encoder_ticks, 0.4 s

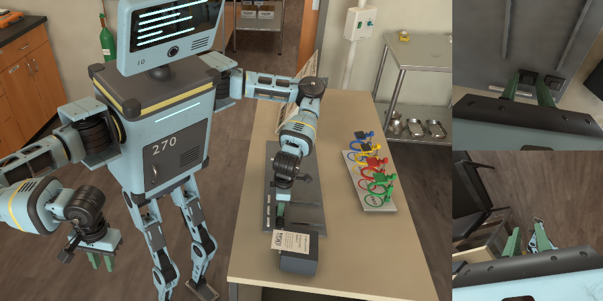R joints 111 84 -92 125 94 -96 -85, 334 -403 205, 0 -2 -100, -80 -59 1, 29. L joints 99 46 -111 113 79 -70 -68, 394 214 26, -1 0 -100, 67 -74 0, 35. Torso joints 499. Base. Camera 968 -537 992, -60 52 -60, 66 75 -1
3313,3000,1003,3469,3122,955,1080,29,3172,2574,785,3339,2943,1256,1275,35,499,0,0,2048

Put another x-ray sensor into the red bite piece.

3313,3000,1003,3469,3122,955,1080,29,3169,2573,784,3338,2938,1259,1276,0,499,0,0,2048
